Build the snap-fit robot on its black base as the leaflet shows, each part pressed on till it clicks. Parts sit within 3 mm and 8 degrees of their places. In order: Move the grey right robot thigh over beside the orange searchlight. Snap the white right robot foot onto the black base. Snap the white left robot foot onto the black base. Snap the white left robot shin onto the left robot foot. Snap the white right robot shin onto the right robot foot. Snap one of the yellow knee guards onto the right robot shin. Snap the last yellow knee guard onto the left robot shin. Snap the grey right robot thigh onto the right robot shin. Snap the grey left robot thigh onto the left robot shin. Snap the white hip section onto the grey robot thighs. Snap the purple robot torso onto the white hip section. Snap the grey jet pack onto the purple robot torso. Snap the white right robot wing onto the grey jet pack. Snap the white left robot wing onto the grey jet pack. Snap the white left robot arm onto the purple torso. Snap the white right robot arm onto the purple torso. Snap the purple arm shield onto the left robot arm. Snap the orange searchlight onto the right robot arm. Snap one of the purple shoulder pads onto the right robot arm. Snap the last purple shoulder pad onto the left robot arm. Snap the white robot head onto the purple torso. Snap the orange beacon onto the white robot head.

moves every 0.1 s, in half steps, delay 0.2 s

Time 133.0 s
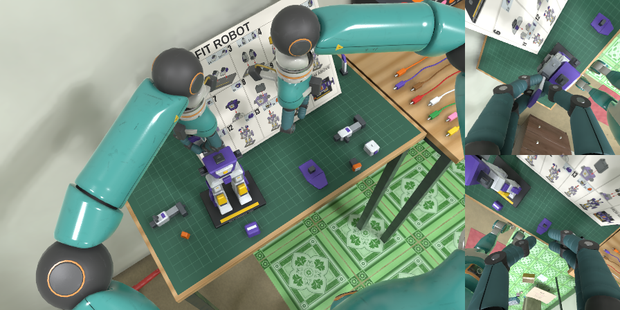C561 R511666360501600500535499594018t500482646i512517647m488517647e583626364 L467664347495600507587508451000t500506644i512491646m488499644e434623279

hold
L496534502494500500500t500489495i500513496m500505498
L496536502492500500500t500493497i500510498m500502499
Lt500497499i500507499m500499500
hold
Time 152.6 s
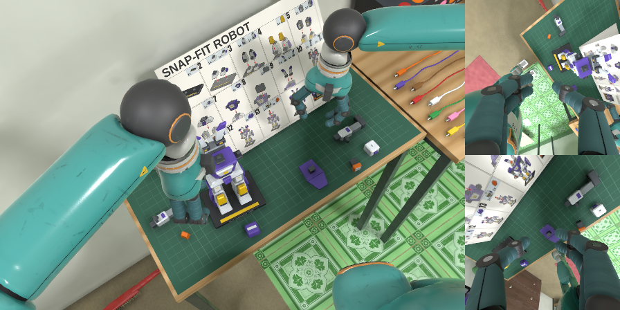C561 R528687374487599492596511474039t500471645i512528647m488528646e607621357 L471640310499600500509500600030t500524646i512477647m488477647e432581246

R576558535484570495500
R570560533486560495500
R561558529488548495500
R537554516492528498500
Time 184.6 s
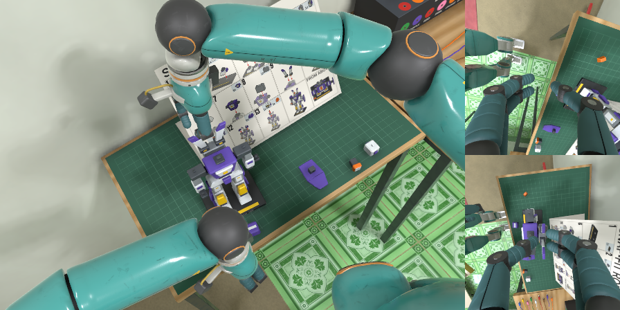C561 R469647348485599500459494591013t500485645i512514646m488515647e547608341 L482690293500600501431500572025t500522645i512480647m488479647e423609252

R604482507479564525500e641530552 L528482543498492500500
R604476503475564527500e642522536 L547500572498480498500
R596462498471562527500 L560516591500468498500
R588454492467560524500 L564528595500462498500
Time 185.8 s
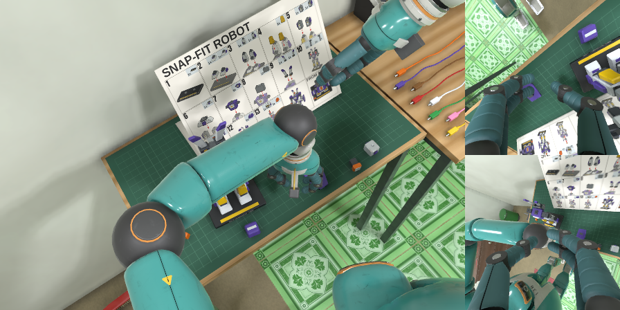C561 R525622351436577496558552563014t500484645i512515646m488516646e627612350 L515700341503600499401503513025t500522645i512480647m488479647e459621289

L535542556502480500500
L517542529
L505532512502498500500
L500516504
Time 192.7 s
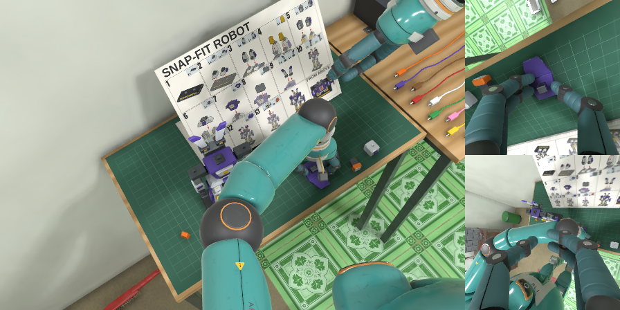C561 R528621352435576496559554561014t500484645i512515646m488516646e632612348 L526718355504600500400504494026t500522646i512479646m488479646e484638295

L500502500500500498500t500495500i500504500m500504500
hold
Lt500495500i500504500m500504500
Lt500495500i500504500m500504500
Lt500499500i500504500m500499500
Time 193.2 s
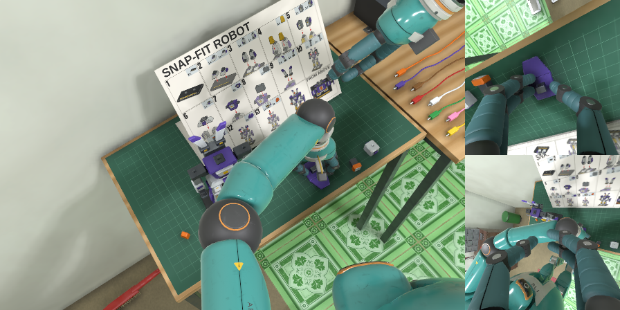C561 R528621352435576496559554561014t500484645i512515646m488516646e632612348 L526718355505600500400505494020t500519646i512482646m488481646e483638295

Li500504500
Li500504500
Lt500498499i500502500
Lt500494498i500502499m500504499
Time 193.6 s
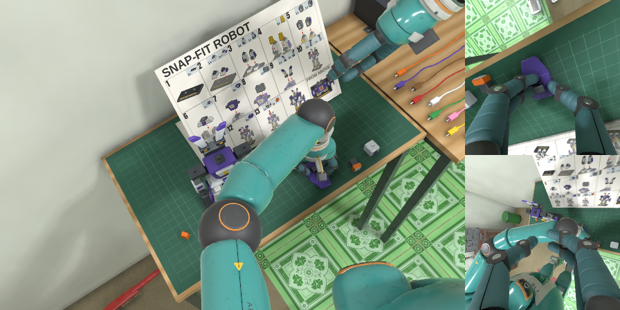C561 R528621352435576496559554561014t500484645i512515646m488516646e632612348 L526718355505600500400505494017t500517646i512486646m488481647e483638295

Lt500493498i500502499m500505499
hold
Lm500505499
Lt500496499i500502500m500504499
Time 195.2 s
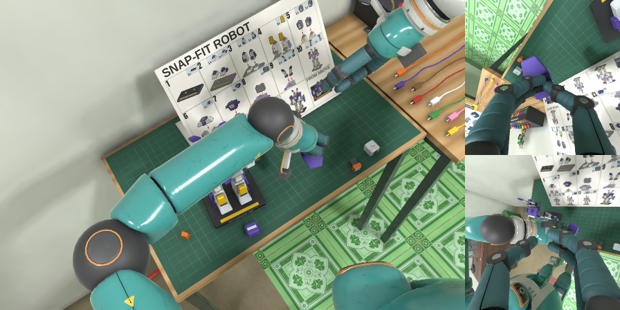C561 R526631352434575495558555561014t500484645i512515646m488516646e633616348 L518679352532589532411518541001t500509644i512497643m488483647e446618281

R480524497 L469412483546530494500
R492510498 L471420485540524496500
R498502500 L479446487530518497500
L488484493520510497500
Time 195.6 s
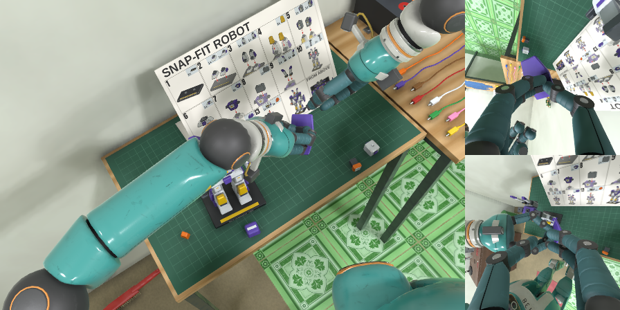C561 R521641352434575495557555561014t500484645i512515646m488516646e631621350 L512658348549571551426503567001t500509644i512498643m488483647e430616265

L494508496512506499500
hold
hold
L500500500
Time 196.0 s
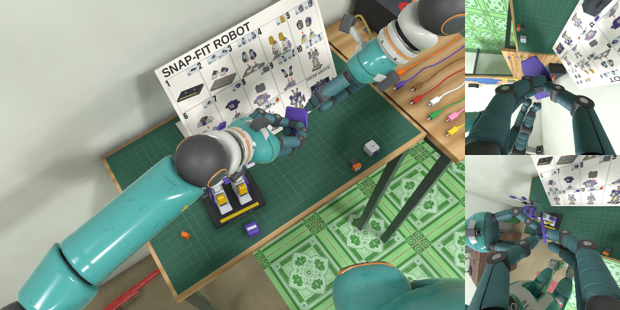C561 R521641352434575495557555561014t500484645i512515646m488516646e630621350 L509652347555561558432492573001t500509644i512498643m488483647e425618258

hold
hold
R490516502500492504500
R482532503502484506500
R476534501502486504500 Lt500492497
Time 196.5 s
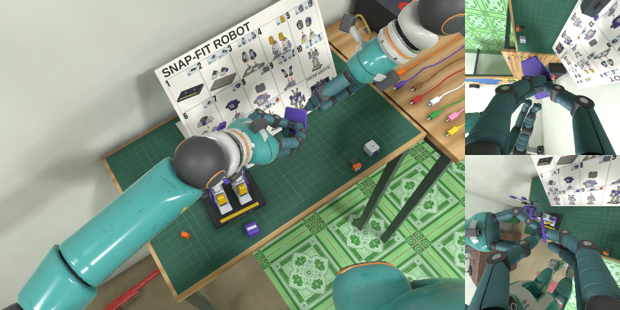C561 R521641352434575495557555561014t500484645i512515646m488516646e630621350 L509652347555561558432492573001t500509644i512498643m488483647e425618258

R476526499
R482518497
R488512497
Re498496500
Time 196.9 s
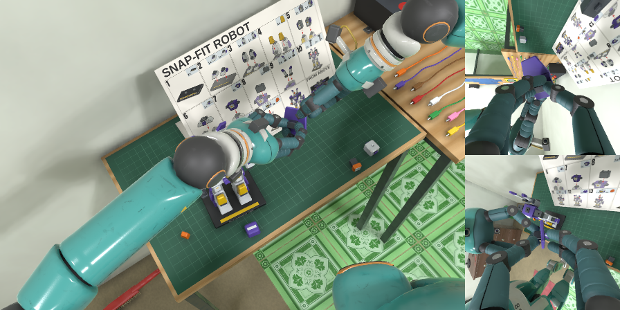C561 R516647352433573490550555566014t500484645i512515646m488516646e627626352 L509652347555561558432492573001t500509644i512498643m488483647e425618258

R498502500
hold
hold
hold
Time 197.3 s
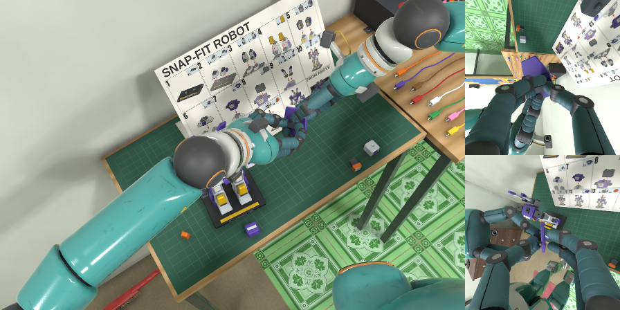C561 R514649351433573490551555566014t500484645i512515646m488516646e626626352 L509652347555561558432492573001t500509644i512498643m488483647e425618258

L500500500
hold
Li500502499m500515494
Rt500504500i500497500m500496500
R500500500502500500500i500496500
Rt500504500m500496500
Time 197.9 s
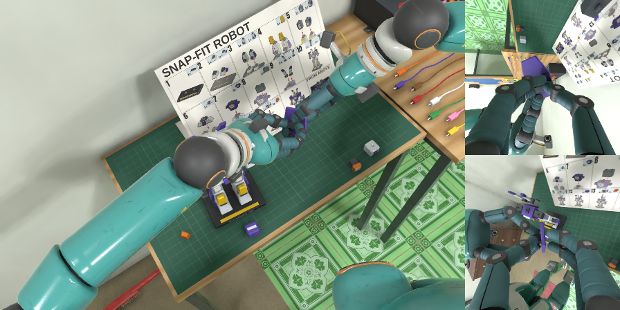C561 R514649351433573490551555566014t500484645i512515646m488516646e626626352 L509652347555561558432492573001t500509644i512498643m488484647e425618258

R502500500502502500500t500499500i500496500m500496500
Ri500499500m500496500
Ri500501500m500495500
Rm500495500
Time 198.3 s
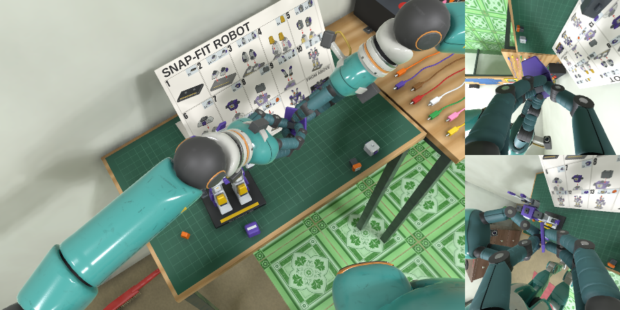C561 R515649352433573492551554567008t500486645i512511646m488511646e626626352 L509652347555561558432492573001t500509644i512498643m488484647e425618258

Rt500501500i500499500m500499500
Rt500505498i500496499m500497498
Rt500506498i500495499m500497498
Ri500495499m500496498
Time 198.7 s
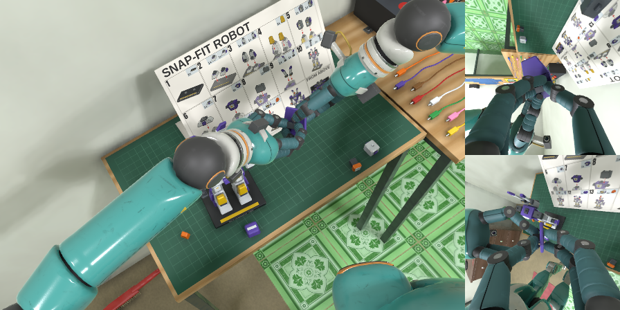C561 R515649352433573492551554567007t500486645i512512646m488509647e626626352 L509652346555561558432492573001t500509644i512498643m488484647e425618258

Rt500505498i500496498m500496498 Lt500494497i500501500m500511496
Rt500506498i500495498m500494498 L500500500t500498499i500501500m500504499
Lt500501500i500499500m500499500
Rt500507497i500495498 L500498498t500502500i500497500m500498500
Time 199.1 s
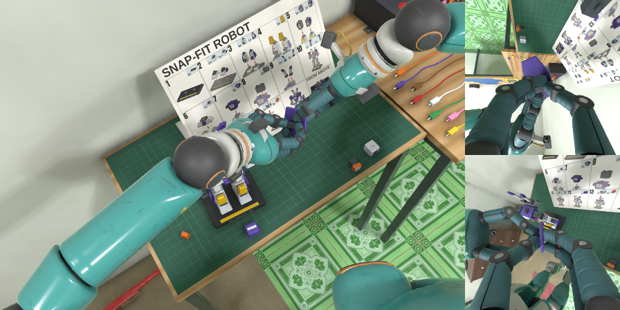C561 R515649352433573492551554567002t500489644i512509646m488508646e626626352 L509652346555561558432492573001t500509644i512498643m488484647e425618258

Ri500494498m500493497 Lt500503500i500496500m500497500
Rt500507497 Lt500504500i500495500m500496500
L498498498t500509500i500488502m500494500
Rt500508497m500493497 L489490488i500487503m500497500
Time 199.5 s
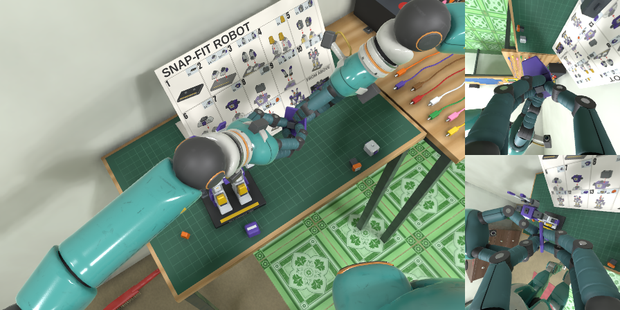C561 R515649351433573492551554567002t500489644i512508646m488508646e626626352 L509652346555561558432492573007t500512645i512496643m488481647e425618258

L475480479502502502500t500506501i500489503m500501500
Ri500493497 L453478472503510514500i500493502m500503500
R498502502502500498500m500492497 L435484471503520530500
R498520508506504496500 L433490479506536546500
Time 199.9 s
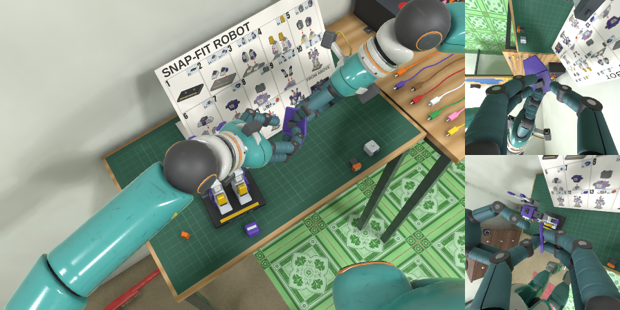C561 R515649352433573492551554567001t500489644i512508646m488508646e626626352 L505649343555561557434490574022t500520645i512483646m488478647e423617255

R494540510512510493500t500509496 L437500487509548558500
R482556505527524485500i500492497 L446504494507554560500i500499500
R466558498543538476500t500510496m500491496 L450506496503558558500
R456556492551544474500 L452508496500562554500
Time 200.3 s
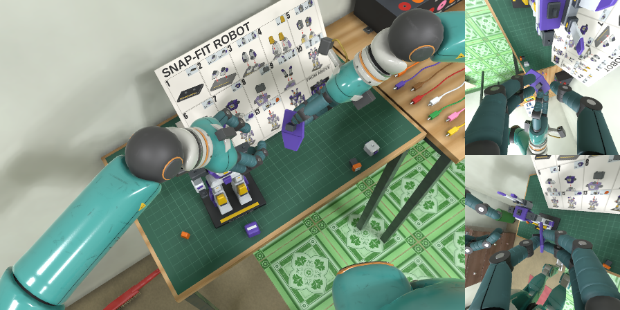C561 R514655353436577501557547567001t500489644i512508646m488507646e625627352 L490648339545576547465467588023t500521646i512481646m488480647e421613250

R452556490553546474500 L452510496498566552500
R453556490551546476500 L452510498496568550500
R455554488545540478500e331516492 L454510498492570548500
R463546488529524487500e381500485 L452510498488572543500
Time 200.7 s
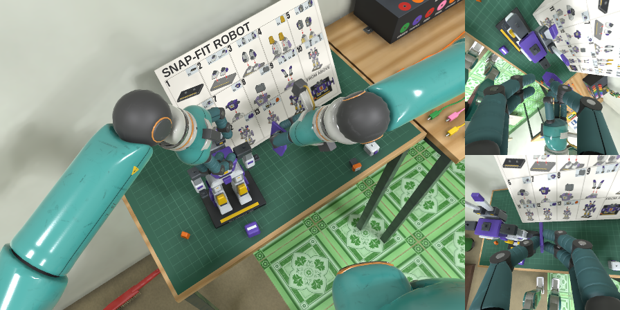C561 R505668352459578547583510555001t500489644i512508646m488507646e601628358 L480650338530591529523464590023t500521646i512481646m488480647e425609255

R473536489e437488489 L448512498486572539500
R488520495e474482493 L448518498484570535500
R498510498500500500500e490482496 L450526496481566529500
R500502498 L462532498487546519500
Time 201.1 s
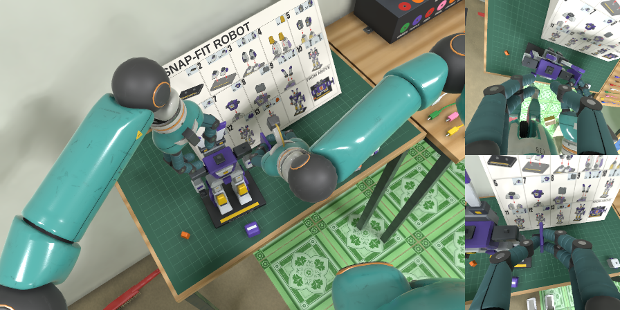C561 R498677351473571566590495542001t500489644i512508646m488507646e575629356 L468653337511599510574485566023t500521646i512481646m488480647e430607263

L478536499492522508500
L490526498
L498510500
hold
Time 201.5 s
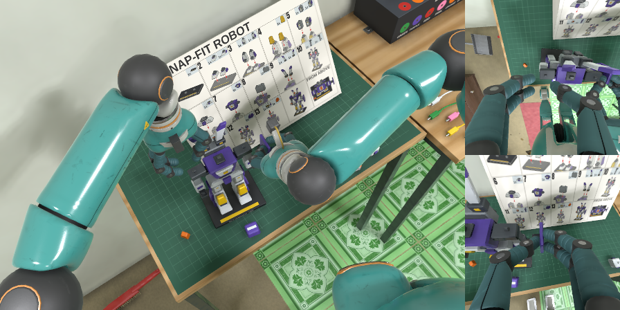C561 R498677350473571566590495542001t500489644i512508646m488507646e574626356 L461660336501600499590500543023t500521646i512481646m488480647e433609267

hold
hold
R492504498 L500514500
R484506495500502500500 L500528502500502502500
R484508495 L500530502
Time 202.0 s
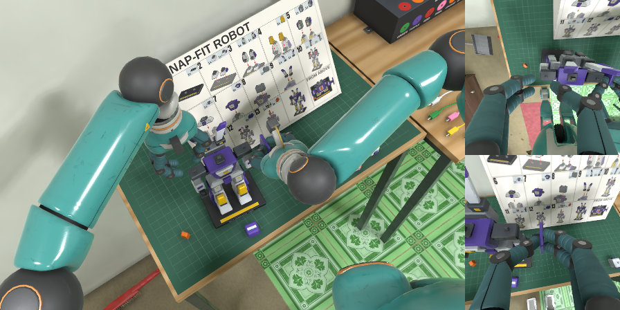C561 R498677350473571566590495542001t500489644i512508646m488507646e574626356 L461661336501600499590500543023t500521646i512481646m488480647e433609267

R490508496 L500524502
R496510498 L502522502
R498512500 L502520500
R500512500 L500518500
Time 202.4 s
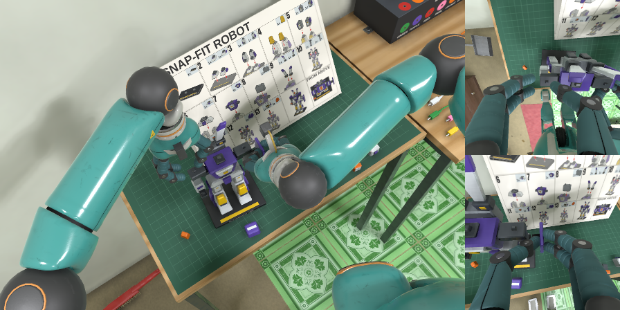C561 R495679349474571566591495542001t500489644i512508646m488507646e571628355 L461667337500600499591500542023t500521646i512481646m488480647e433612267

R500512500 L496516500
L496520498t500501500
L494522498
R500504502 L494522498t500502501
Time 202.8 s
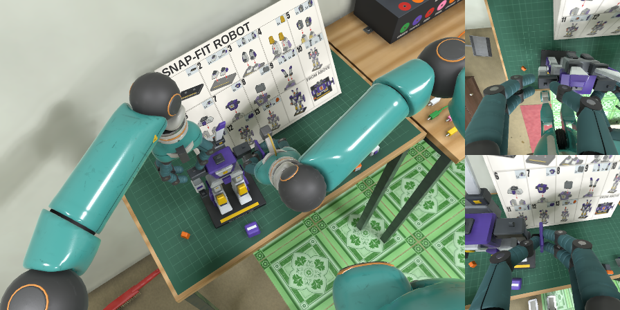C561 R495681349474570566591495542001t500489644i512508646m488507646e571629355 L461669337500600500591500542022t500520645i512481646m488480647e432613267

Lt500503502
hold
Lt500504503
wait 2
R500510502t500512495i500490496m500490496 Lt500504503
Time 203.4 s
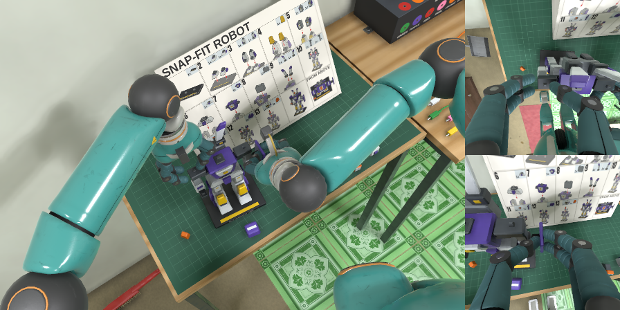C561 R495681349473570566591495542001t500490644i512508646m488507646e571629355 L461669337502600501591498542022t500519644i512481646m488480647e432614267

R500518502t500512494m500490495 Lt500505503
R500522502
R500524502m500489495 Lt500505503
R500526502
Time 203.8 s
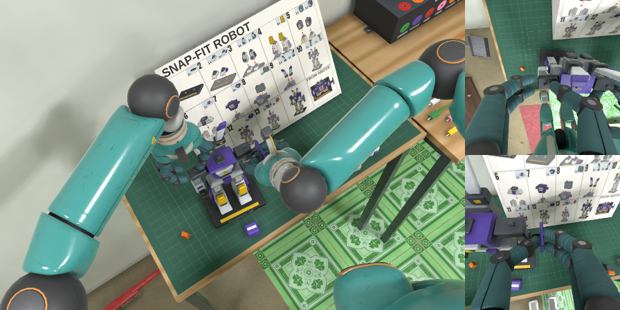C561 R495681349473570566591496542001t500490644i512508646m488508646e571630355 L461669337502600501591498542023t500520645i512481646m488480647e432614267

hold
Lt500505503
hold
Lt500506503
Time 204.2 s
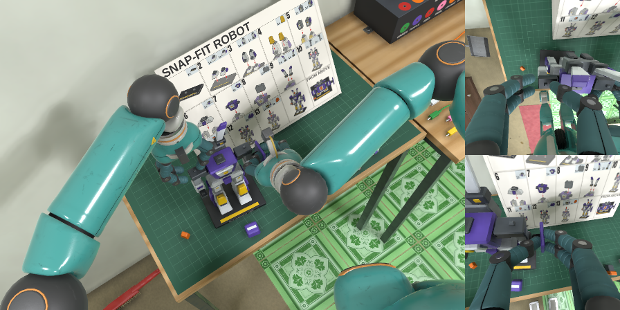C561 R495682349472569567591496541000t500491643i512509646m488508646e571630355 L461669337502600501591498542023t500520645i512481646m488480647e432614267

hold
Rt500508497i500492497m500491497 L494522500
R500512502t500503499i500497499m500497499 L498510500
R500504500t500499500i500501500m500501500 L500498502
R500502500t500498500i500502500m500502500 L502486502t500506502
R500502500500500498500 L500476498t500506501
L487470487t500500499e495476484
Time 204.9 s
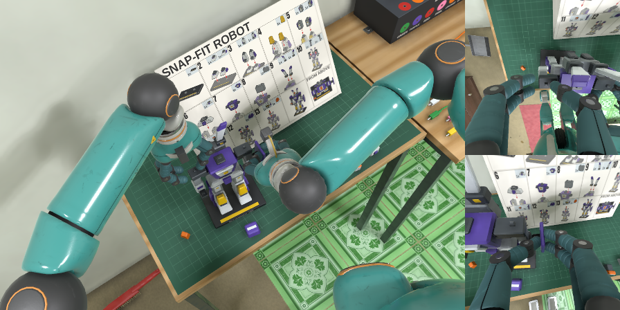C561 R495682349473570566591495541002t500491643i512510646m488509647e570630355 L461668337501600500591499542023t500521647i512481646m488480647e432614267

R502500496t500499500 L469476471t500496498e483478469
R507492488 L442492451t500495498
R513480477498500500500e498472498 L421506432
R531470467492504500500e506454500 L410514422
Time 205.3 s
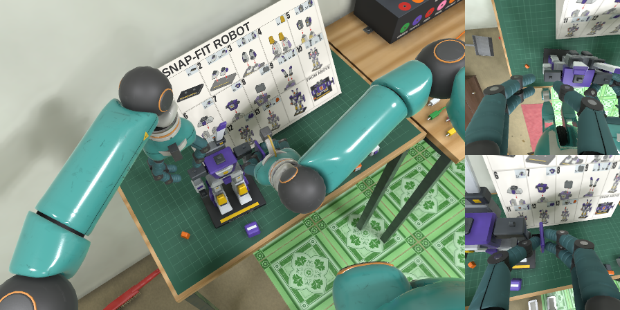C561 R495681349474570566591495541005t500488643i512511646m488511646e570630355 L458663334500600500591500542027t500525647i512481646m488480647e430609264

R550470464482510499500i500501500m500501500e522446505 L410514420
R575502485472516499500t500500501i500503500m500503500e559466513 L419516428
R593538510466520500500t500498502e595500520 L429516439
R597558524462522498500e615520519 L446510454
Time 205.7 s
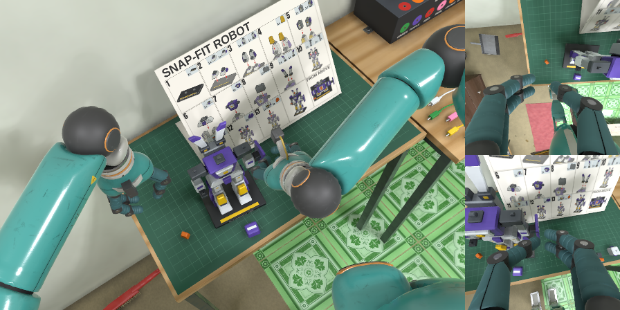C561 R501675343476574563592498539005t500488643i512511646m488511646e572621355 L440664318500600500591500542024t500521646i512481646m488480647e420610246

R593560528460524496500t500498501e617528511 L464508468
R591560530460526496500e616534501 L481506483
R591562530460528494500t500499500
R589564530464526492500
